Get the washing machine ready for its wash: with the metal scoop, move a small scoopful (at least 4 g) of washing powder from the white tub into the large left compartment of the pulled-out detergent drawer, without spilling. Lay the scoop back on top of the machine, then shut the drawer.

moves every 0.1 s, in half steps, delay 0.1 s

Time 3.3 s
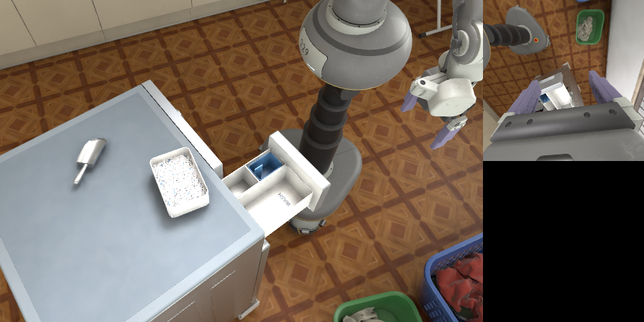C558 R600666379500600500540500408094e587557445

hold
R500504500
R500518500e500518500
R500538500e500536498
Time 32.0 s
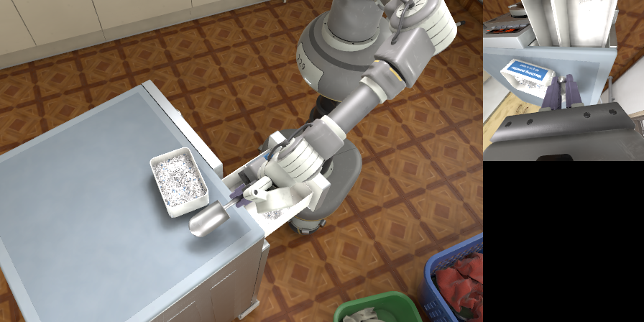C558 R501709352451587501559534427014e586622404

R459570470475498497500
R482564485
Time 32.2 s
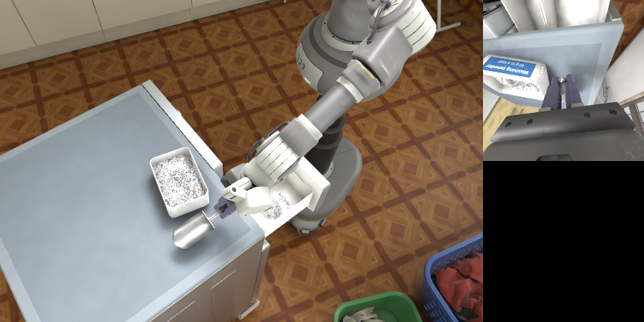C558 R493713347453588488560522423014e577623404

R497542495
hold
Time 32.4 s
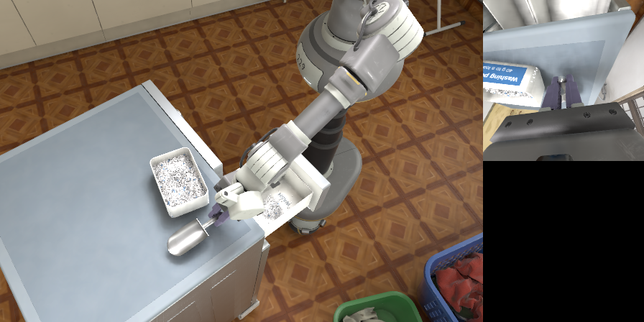C558 R491719345454587484560518422014e574626403

hold
hold
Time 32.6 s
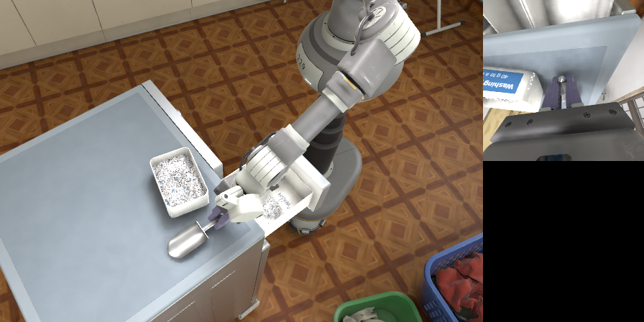C558 R491721345453587483561518422014e573628403

hold
R500500502500500500518
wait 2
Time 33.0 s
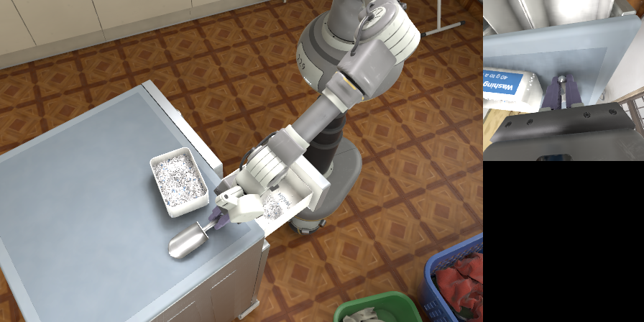C558 R491722345453587483561518422014e573628403

hold
hold
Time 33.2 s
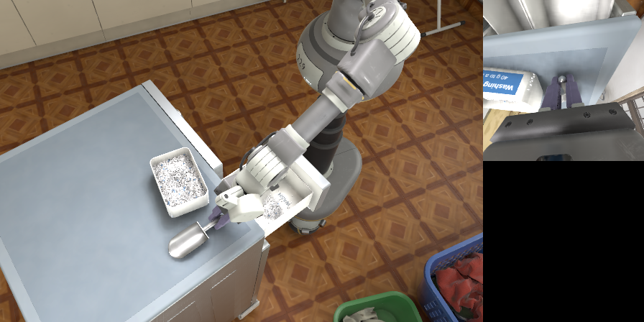C558 R491722345454587483561517422025e573628403

hold
R502484500
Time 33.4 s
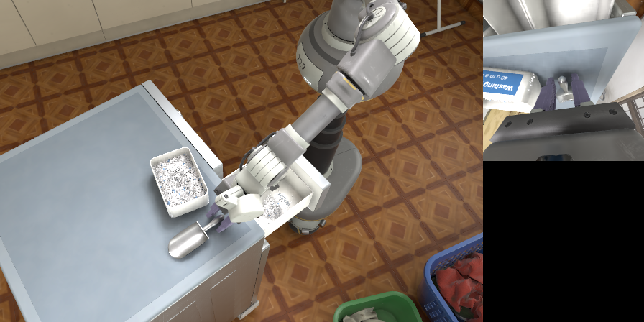C558 R491722345454587483561518422032e573628403

R504458501
R517432511501500496500
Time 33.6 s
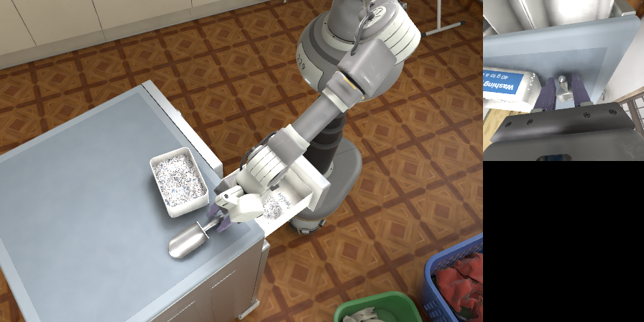C558 R491721345454587483561518422032e573628403

R535418529503500493500
R561432554501500487500
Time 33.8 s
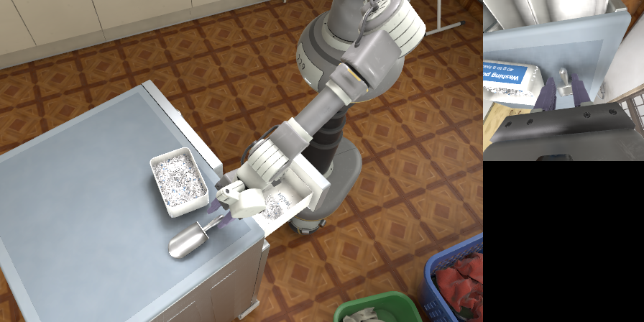C558 R493715346454587483561517422032e574624404

R585462579502500483500
R606492597502502479500e539402549
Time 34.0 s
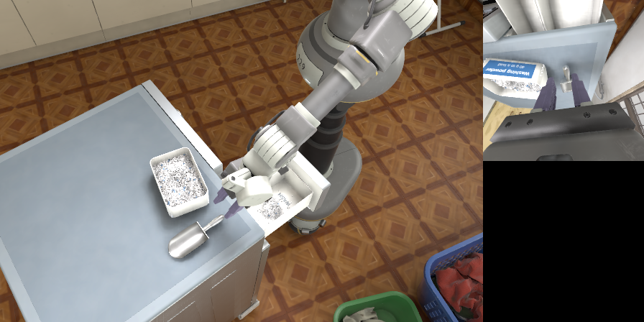C558 R498709350457589483561515423032e577616407

R614508608501502477500e534408552
R618514609501502477500
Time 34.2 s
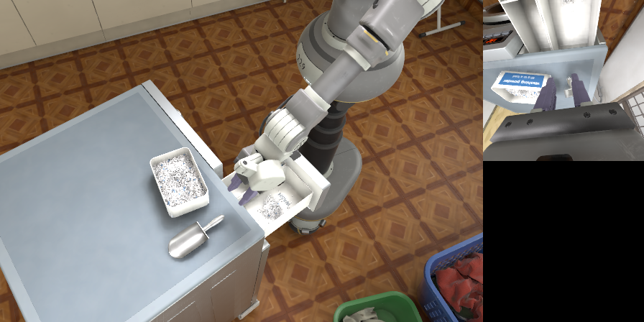C558 R506708359462591484562512422032e580607411

R619514611503502477500
R619516611503502477500
